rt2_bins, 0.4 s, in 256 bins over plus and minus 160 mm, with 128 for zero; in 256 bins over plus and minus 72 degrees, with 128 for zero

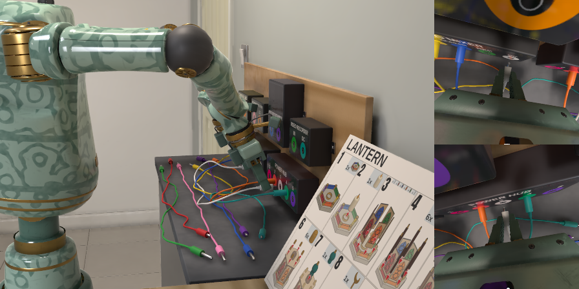R 549 -136 70, 42 0 -91, 1 -100 0, 13. L 547 58 71, 41 1 -91, 0 -100 -1, 13. Base. Camera 230 -1344 442, 16 96 -21, 99 -17 0

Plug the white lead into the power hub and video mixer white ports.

0 144 128 128 128 127 128 255 143 129 128 128 127 128 254 128 128 128
